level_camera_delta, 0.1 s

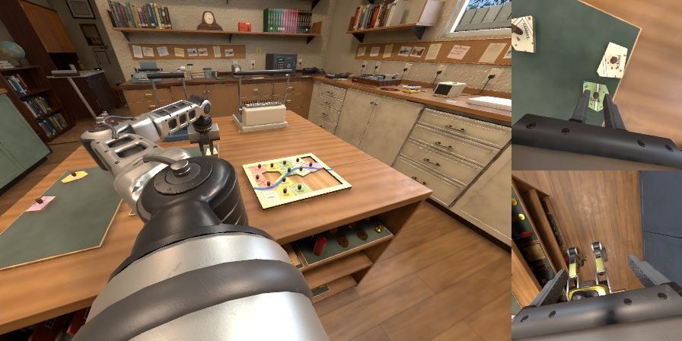R 300 72 -152, 0 100 0, 31 0 -95, 110. L -205 349 638, -8 97 25, 95 0 32, 24. Base. Head 72 35. Camera 403, 0 57 82, 100 0 0

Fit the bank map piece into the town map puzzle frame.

R500500500 L500513500
